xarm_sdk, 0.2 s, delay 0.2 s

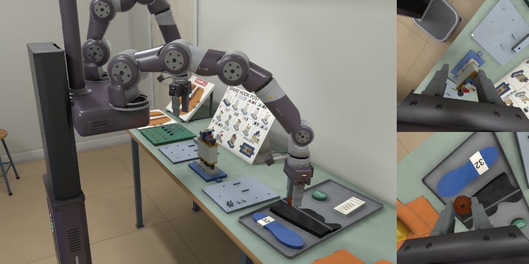R 467 -515 133, 0 1 -100, 34 94 1, 34. L 356 65 270, 0 -2 -100, 87 50 -1, 55. Base. Camera -273 -1250 742, 44 82 -36, 88 -47 1
right.set_servo_cartesian([466.5, -514.8, 132.7, 179.7, -0.2, 160.0])
right.set_gripper_position(308)
left.set_servo_cartesian([355.6, 64.7, 270.4, -179.4, 0.8, 120.0])
left.set_gripper_position(496)
base.move(0.0, 0.0, 0.0)

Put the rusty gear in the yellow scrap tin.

right.set_servo_cartesian([466.2, -512.8, 134.2, 179.8, -0.2, 160.0])
right.set_gripper_position(1)
left.set_servo_cartesian([355.3, 66.7, 270.5, -179.4, 0.7, 119.9])
base.move(0.0, -9.1, 0.0)
